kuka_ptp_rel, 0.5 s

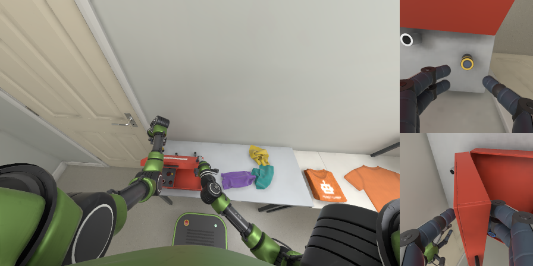R joints -50 -20 117 -60 -39 -102, 418 49 189, 53 35 -77, -82 -1 -57, 28, tips 0 -23 145, 12 22 147, -12 23 147. L joints 6 21 75 -39 -91 -98, 590 343 120, -1 -1 -100, 0 100 -1, 44, tips 0 31 146, 12 -30 147, -12 -30 147. Torso joints 744. Base. Camera 107 7 941, 59 5 -81, 8 -100 0

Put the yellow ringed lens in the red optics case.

R: GRIP(27.4)
R: SET_middle({middle_x 0.0, middle_y 0.0, middle_z -0.9})
L: PTP_REL {A1 -0.03, A2 0.65, A3 -7.82, A4 -0.27, A5 5.65, A6 4.70}
